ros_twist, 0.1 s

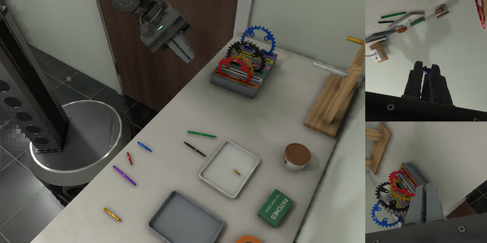R 573 -323 146, 62 -23 -75, -78 -26 -56, 4. L 572 -297 135, 42 -89 -16, 78 25 58, 13. Camera 527 -906 594, 3 63 -78, 100 -8 -3

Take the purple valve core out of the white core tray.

right_twist: {linear: {x: 0.000, y: 0.000, z: 0.000}, angular: {x: 0.00, y: 0.00, z: 0.00}}
right_gripper: {position: 0.000}
left_twist: {linear: {x: 0.004, y: -0.006, z: -0.002}, angular: {x: 0.00, y: 0.00, z: 0.00}}
left_gripper: {position: 0.013}
